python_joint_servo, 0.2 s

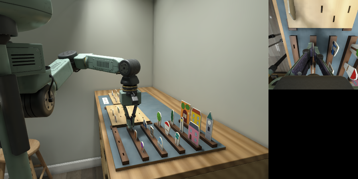R joints -35 106 82 131 73 86 39, 524 -191 57, 0 0 -100, 71 -70 0, 2. Torso joints 618. Base. Camera -54 -545 369, 84 49 -23, 50 -87 -1
arm.servo_j([-0.613, 1.851, 1.429, 2.281, 1.269, 1.495, 0.673])
arm.gripper.move(0.002)
torso.move(0.618)
base.move(0.000, 0.000, 0.000)

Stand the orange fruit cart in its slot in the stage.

arm.servo_j([-0.616, 1.858, 1.411, 2.277, 1.253, 1.503, 0.677])
arm.gripper.move(0.000)
